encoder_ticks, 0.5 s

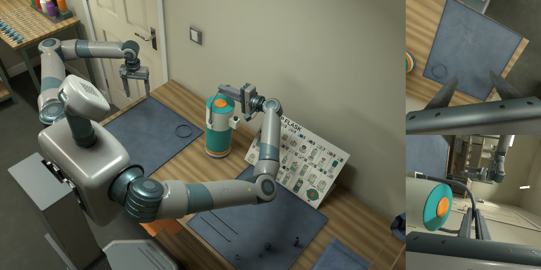R joints 65 28 -49 76 129 -64 -155, 703 2 410, -6 99 -14, -5 14 99, 10. L joints 95 66 -93 116 92 -90 -96, 522 385 256, 0 -1 -100, -57 82 -1, 90. Torso joints 782. Base. Camera -221 -744 1393, 50 46 -73, 69 -72 1
2784,2361,1494,2918,3519,1322,282,10,3127,2803,992,3365,3098,1023,959,90,782,0,0,2048

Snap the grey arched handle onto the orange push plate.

2763,2358,1498,2912,3514,1319,262,0,3127,2803,992,3365,3098,1023,959,90,782,0,0,2048
